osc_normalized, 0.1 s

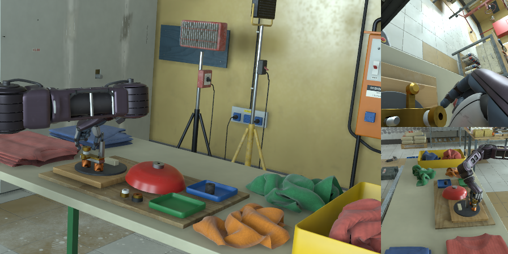R 501 4 103, 17 19 -97, -72 69 1, 19, tips 13 17 105, 12 61 105, 5 36 63, -8 34 55, -18 33 50. Base. Camera -644 -1062 505, 84 51 -20, 53 -84 7

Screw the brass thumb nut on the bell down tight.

[-0.001, -0.003, 0.002, 0.007, 0.003, 0.005, 0.54, 0.000, 0.000, 0.000, 0.000, 0.000, 0.000, 0.000, 0.000, 0.000, 0.000, 0.000, 0.000, 0.000, 0.000, 0.000, 0.000, 0.000, 0.000]
